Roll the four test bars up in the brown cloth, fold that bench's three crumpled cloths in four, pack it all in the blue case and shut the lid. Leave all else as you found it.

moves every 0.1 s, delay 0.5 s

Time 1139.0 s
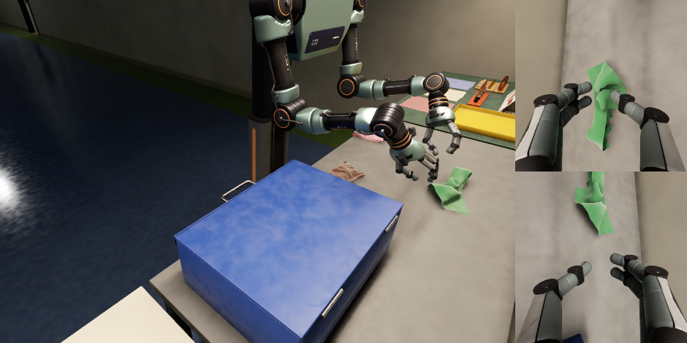C533 R621623438564577506565450443026t500478646i512521646m488521646e525594486 L657624478502576436435550557026t500522646i512479646m488479646e597594567

R495513521504496495500 L491511504497507491500
R493516525505496494500 L489514505497508489500i500504500
R493515525505496493500 L489513506497509489500t500494498i500504499m500504499
R493515526505496493500 L490513505497509489500t500499500i500502500m500501500
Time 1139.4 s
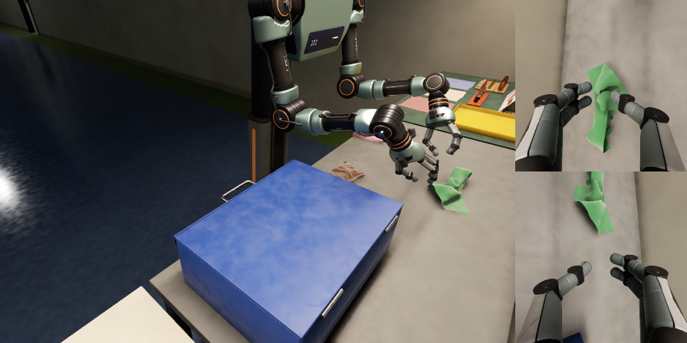C533 R621624437564577506565450443026t500478646i512521646m488521646e525594486 L657624477502577436435550558026t500522646i512479646m488479646e597594567

R494516526505496494500 L490515505497509489500
R495513522504496495500 L491516504497507490500
R496511518503496496500 L492519504497506492500
R497506510502498497500 L494522503498504495500
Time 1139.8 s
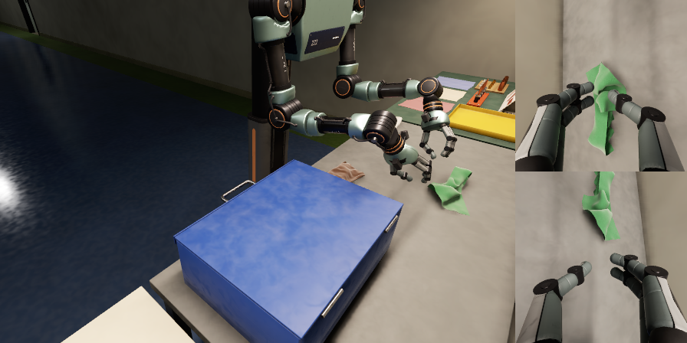C533 R619629445568572513565449443026t500478646i512521646m488521646e519596491 L654628479505574433447559561018t500518646i512483646m488483646e591596571

R498503505 L496526502
R499500502 L497529501
L498528501
L498517501
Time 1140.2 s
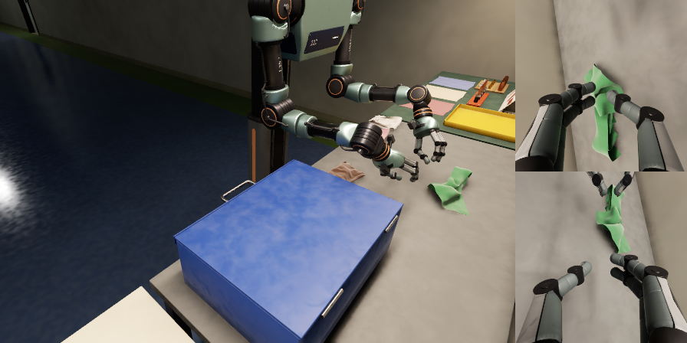C533 R617635455573565522564447444026t500478646i512521646m488521646e515597496 L650635480507570429465568564015t500517645i512484646m488484646e586596575

hold
hold
hold
L500500497t500505500i500495500m500496500
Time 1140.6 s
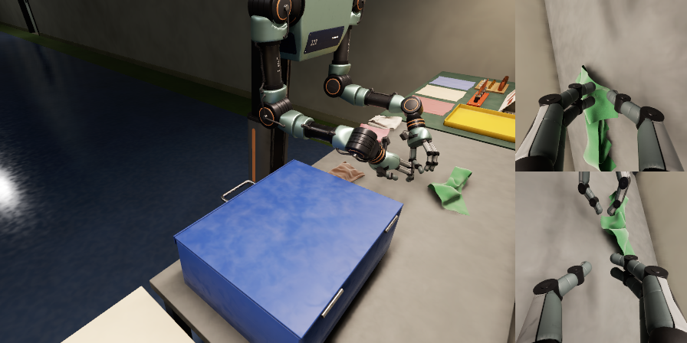C533 R617636457574563523563447443026t500478646i512521646m488521646e514597496 L649646481507569428468570564015t500517646i512484646m488484646e586597576

L501500493t500510500i500490500m500490500
L501500492
L501501492
L501501492
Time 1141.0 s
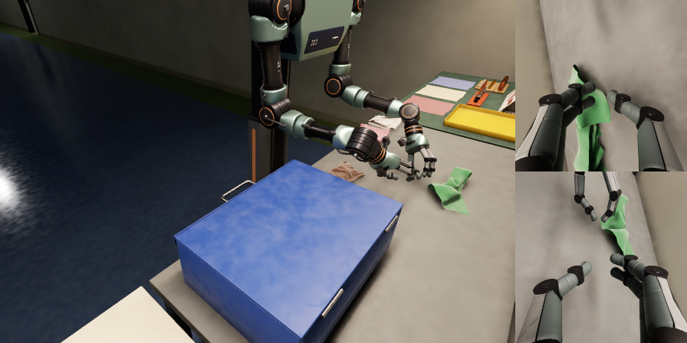C533 R617636457574563523563447443026t500478646i512521646m488521646e514597496 L648649481508569428468570564015t500517646i512484646m488484646e586597576

L501500492t500501500
L501500493
L501500493
L502501493
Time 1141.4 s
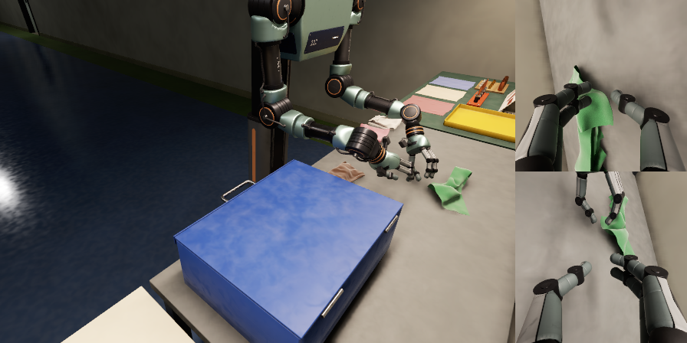C533 R617636457574563523563447443026t500478646i512521646m488521646e514597496 L649650478508569428468570564032t500525646i512476646m488476646e587596573

L503501493
L503501493
L504501494
L504501495
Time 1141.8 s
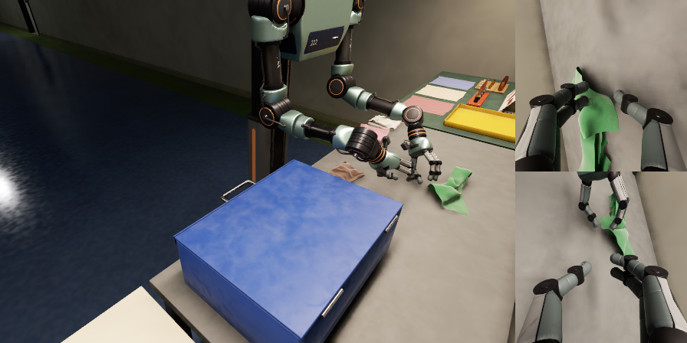C533 R617636457574563523563447444026t500478646i512521646m488521646e514597496 L650650475508569428468570564035t500527646i512474646m488474646e588596570

L505500494
L505500495
L506500495
L507500496
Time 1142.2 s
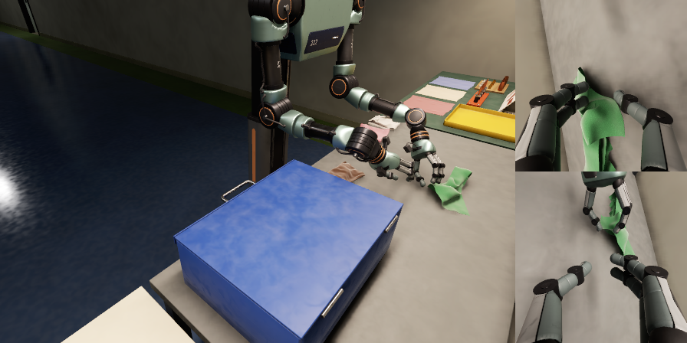C533 R617636457574563523563447443026t500478646i512521646m488521646e514597496 L651651471507569428468570564035t500527646i512474646m488474646e590595567

L506499496
hold
hold
hold
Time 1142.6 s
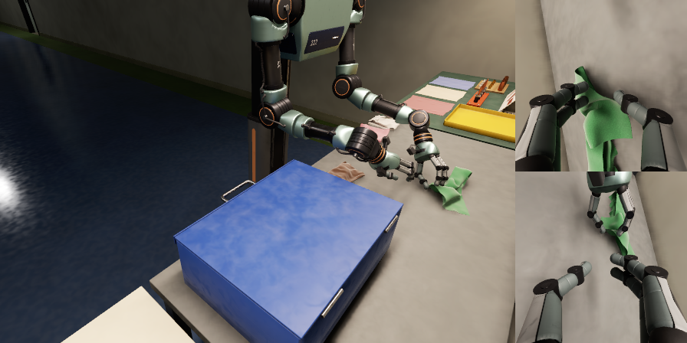C533 R617636457574563523563447444026t500478646i512521646m488521646e514597496 L653652469508569428468570564035t500527646i512474646m488474646e593594565

hold
hold
hold
R501500500495496498500t500502500i500499500m500499500 L500498502
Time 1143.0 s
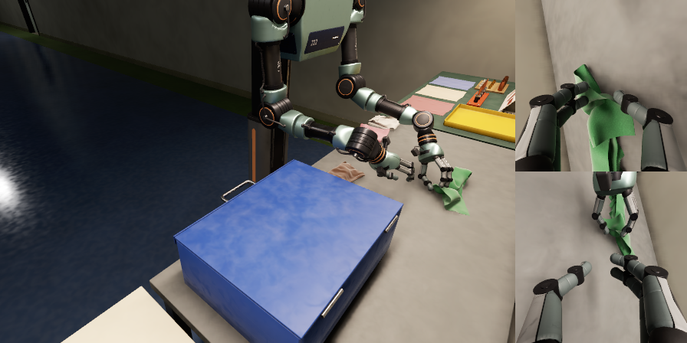C533 R617636457574563523563447443026t500478646i512521646m488521646e514597496 L656652467508569428468570564035t500527646i512474646m488474646e595594563

R503501499489493497500t500509497i500494498m500494498 L499496504
R505502498487491496500t500503499i500498500m500498500 L499495505
R505501498487491496500t500510497i500493498m500493498 L499495505
R504501498487491497500t500499501i500501501m500500501 L499495505
R504502498486492497500t500505499i500496499m500496499 L499495505
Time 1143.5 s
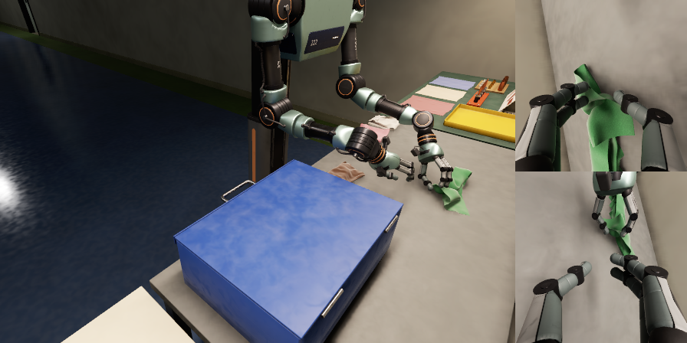C533 R617636457574563523564445446026t500478646i512521646m488521646e514597496 L656652468508569428468570564035t500527646i512474646m488474646e595594564

R504502498486492496500t500495502i500502501m500502501 L499495505
R504502499487492496500 L499495505
R504501499487491496500 L499494505
R504501498487491496500 L499495504
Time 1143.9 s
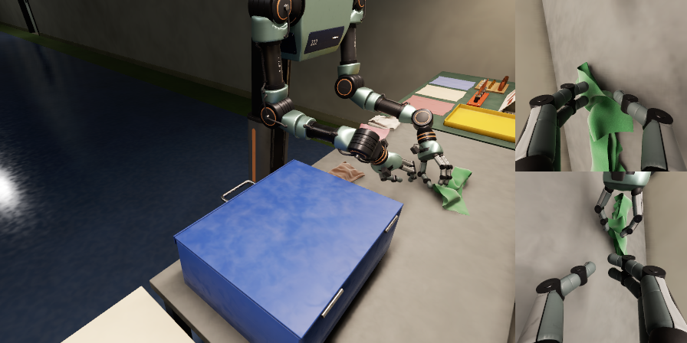C533 R619637456574564521566433466013t500486643i512516645m488516645e516596496 L655650469508569428468570564035t500527646i512474646m488474646e594594565

R504502498487492497500 L499495504
R504502498486492497500 L498495505
R505501498487492496500 L498495505
R506502497489491496500 L498496506500501500500
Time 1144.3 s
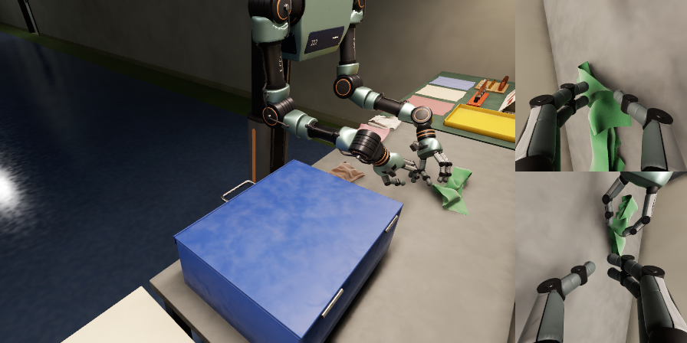C533 R621638455576563518565425489018t500482645i512517646m488517646e517596497 L655648471508569428468570564035t500527646i512474646m488474646e593595567

R509504495491491496500 L497497509499503500500
R513506492494491496500 L495499512498505500500
R516508491496490496500 L493500514498506500500
R516508491498491496500 L493501514498506500500
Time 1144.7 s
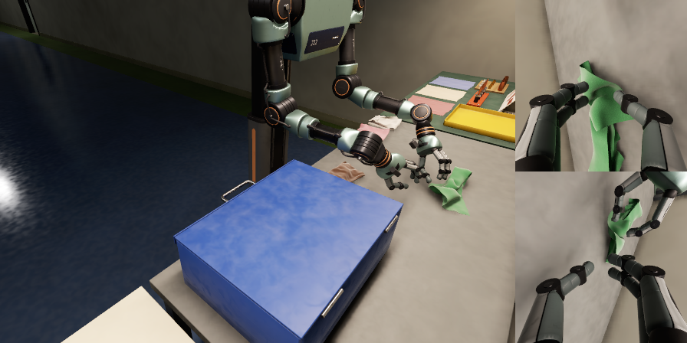C533 R623640454577562515561422511019t500481645i512517646m488518646e518596497 L655647473508569428468570564035t500527646i512474646m488474646e592595569

R510504495499494497500 L496500509498504500500
R503500498 L498499504
hold
hold
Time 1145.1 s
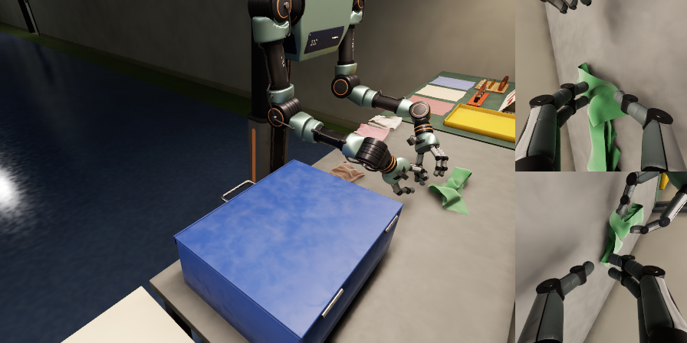C533 R629642451578559520554420527019t500481645i512517646m488518646e523595490 L653646477503568427472571565035t500527646i512474646m488474646e592596573

hold
hold
B500505500
B500517500
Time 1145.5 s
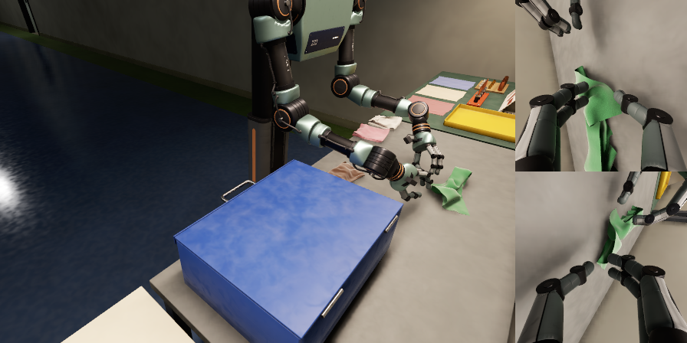C533 R632644449579557523550419530019t500481645i512517646m488518646e526594486 L652647479501567425474572564035t500527646i512474646m488474646e593596576

R500499502 B500532499
B500541499
B500540500
B500527500
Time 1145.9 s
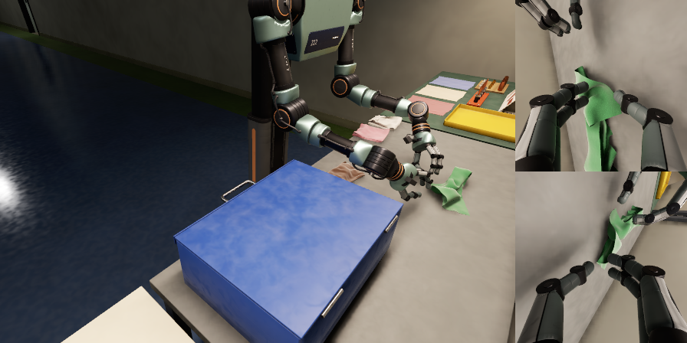C533 R632644449579557523550419530019t500481645i512517646m488518646e526594486 L652646480501567426474572564035t500527646i512474646m488474646e593596576

hold
hold
hold
hold
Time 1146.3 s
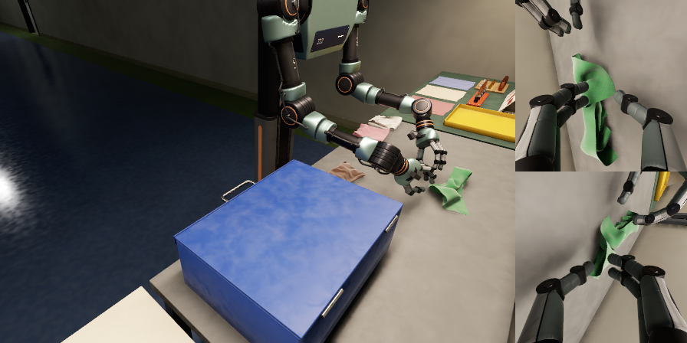C533 R642643461578558523550419530019t500481645i512517646m488518646e536594498 L663647491500567425474572564035t500527646i512474646m488474646e603596587

hold
hold
hold
hold
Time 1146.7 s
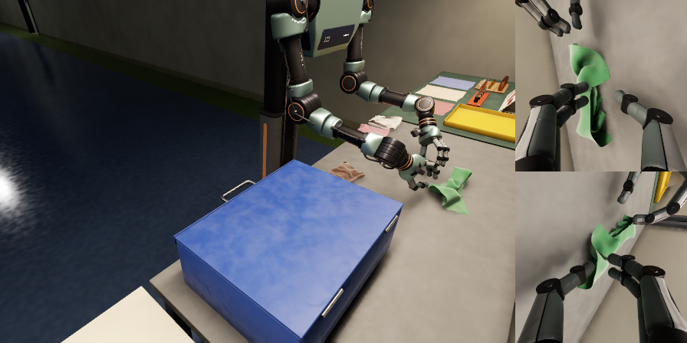C533 R642644461579557523550419530019t500481645i512517646m488518646e537594499 L663646492500567426474572565035t500527646i512474646m488474646e604596588

hold
hold
R501503501
R503506502
